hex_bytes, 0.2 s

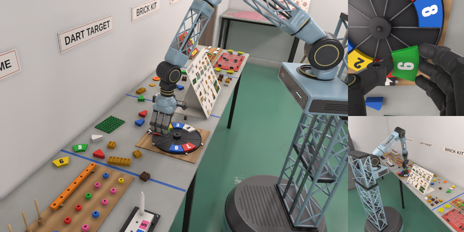R -1 750 1089, -3 100 -4, -39 -4 -92, 40, tips 0 -32 176, 30 28 178, 0 31 178, -30 28 178. Base. Camera 826, 3 53 85, 100 -6 0

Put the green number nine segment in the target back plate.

8EF9418C28047E0A17D66800800800800800800800800800800800800800800800
